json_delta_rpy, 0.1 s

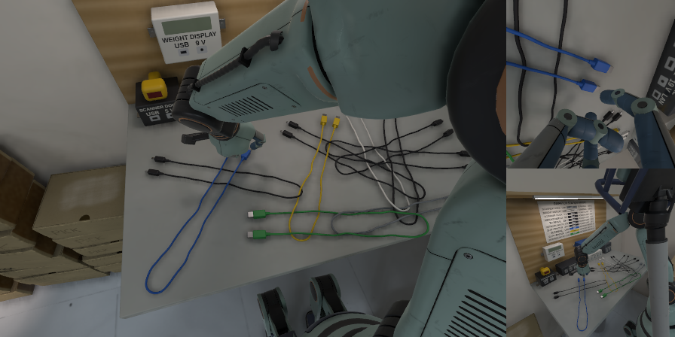R 424 117 907, 33 -29 -90, 68 -59 44, 33, tips 0 28 102, 20 12 147, -20 12 147. Base. Head -15 56. Camera 55 192 1371, 54 -14 -83, -26 -97 0

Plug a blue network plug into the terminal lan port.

{"arm": {"position": {"x": 0.2, "y": 0.6, "z": -5.9}, "rotation": {"roll": -0.1, "pitch": -0.3, "yaw": 0.0}}}
